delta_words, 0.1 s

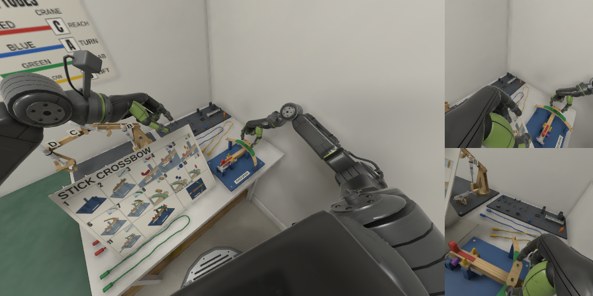R 119 501 481, -29 92 -25, -68 -1 73, 30, tips 15 16 124, 15 76 125, 7 45 63, -10 42 56, -22 42 51. L -153 262 322, 66 75 4, 7 -1 -100, 19, tips 15 -23 124, 15 -71 126, 6 -43 74, -10 -40 66, -21 -39 60. Base. Head -24 49. Camera 626, 0 75 66, 100 0 0

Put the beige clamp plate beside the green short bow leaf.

R right 1 down 2 tipright 1 close 15t500509499i501491499m500500500r500500500l500500500 L right 0 close 1t501500500i500500500m500500500l499500499 B500500500
